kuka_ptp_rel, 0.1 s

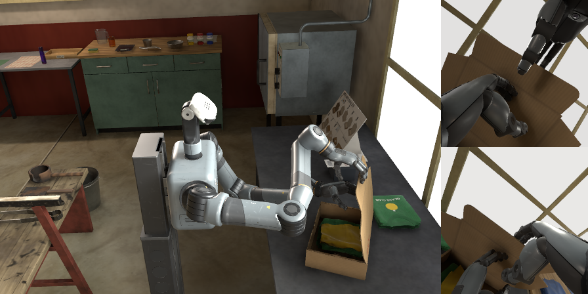R joints 80 34 -58 101 34 -107 87, 638 -17 352, 27 -9 -96, 90 -34 28, 62, tips 17 8 123, 27 87 124, 6 87 125, -16 86 121. L joints 21 12 -32 102 -9 -21 99, 645 -50 260, 39 -90 -16, -89 -33 -31, 58, tips 17 -9 123, 27 -84 125, 6 -83 124, -16 -85 121. Torso joints 634. Base. Camera 191 -1305 1210, -3 87 -48, 100 1 -4

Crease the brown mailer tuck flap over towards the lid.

R: PTP_REL {A1 -0.35, A2 -0.10, A3 -0.11, A4 0.63, A5 -0.15, A6 -0.50, A7 0.42}
R: GRIP(60.1)
R: SET_middle({middle_x 0.0, middle_y -1.0, middle_z 0.1})
L: PTP_REL {A1 0.05, A2 -0.04, A3 0.00, A4 -0.09, A5 0.00, A6 0.01, A7 -0.01}
L: GRIP(60.1)
